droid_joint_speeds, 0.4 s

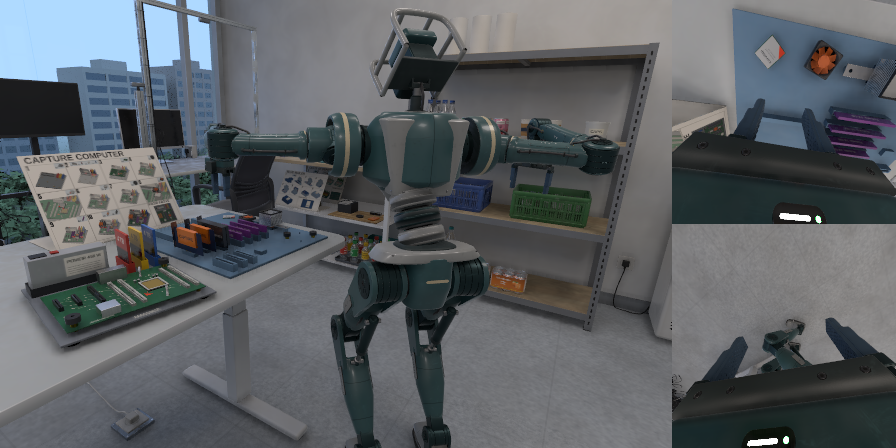R joints 94 135 -79 131 -82 102 -118, 141 -498 167, 1 1 -100, -91 -42 -1, 110. L joints 46 90 -43 86 90 -92 -53, 371 578 122, 0 0 -100, -76 -65 0, 52. Torso joints 293. Base. Camera -1053 460 413, 94 -20 -28, -20 -98 3

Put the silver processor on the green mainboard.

[0.00, 0.00, 0.00, 0.00, 0.00, 0.00, 0.00, 0.00, -0.02, -0.20, 0.03, -0.13, -0.14, 0.00, 1.65, 0.52, 0.000, 0.000, 0.000, 0.000]
